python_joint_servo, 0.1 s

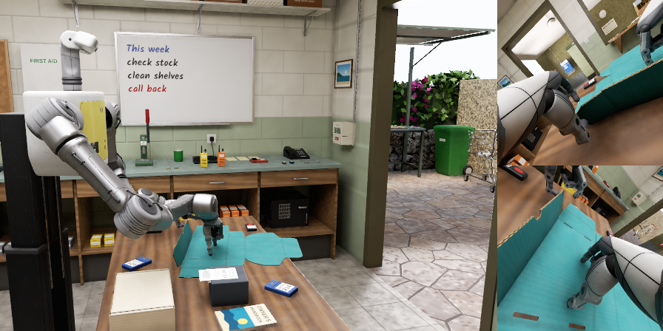R joints 42 19 -72 92 46 -49 -6, 513 108 18, 5 0 -100, 14 99 1, 56, tips 10 1 134, 16 100 136, 7 47 80, -11 44 71. L joints -18 49 -48 114 -60 -61 108, 393 327 47, 50 15 -86, -82 -25 -52, 26, tips 15 -20 122, 17 -78 124, 7 -47 80, -11 -43 71. Torso joints 866. Base. Camera 689 -1428 619, -2 98 -17, 100 2 0
right.servo_j([0.730, 0.327, -1.253, 1.614, 0.801, -0.847, -0.104])
right.gripper.move(0.056)
right.move_thumb(0.010, 0.001, 0.134)
right.move_index(0.016, 0.100, 0.136)
right.move_middle(0.007, 0.047, 0.080)
right.move_ring(-0.011, 0.044, 0.071)
left.servo_j([-0.308, 0.858, -0.835, 1.985, -1.048, -1.061, 1.879])
left.gripper.move(0.026)
left.move_thumb(0.015, -0.020, 0.122)
left.move_index(0.017, -0.078, 0.124)
left.move_middle(0.007, -0.047, 0.080)
left.move_ring(-0.011, -0.043, 0.071)
torso.move(0.866)
base.move(0.000, 0.000, 0.000)

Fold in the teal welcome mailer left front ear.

right.servo_j([0.718, 0.318, -1.263, 1.571, 0.814, -0.813, -0.132])
right.gripper.move(0.042)
right.move_thumb(0.011, 0.009, 0.134)
right.move_index(0.017, 0.107, 0.135)
left.servo_j([-0.310, 0.853, -0.830, 1.978, -1.058, -1.067, 1.888])
left.gripper.move(0.025)
left.move_thumb(0.015, -0.022, 0.122)
torso.move(0.865)
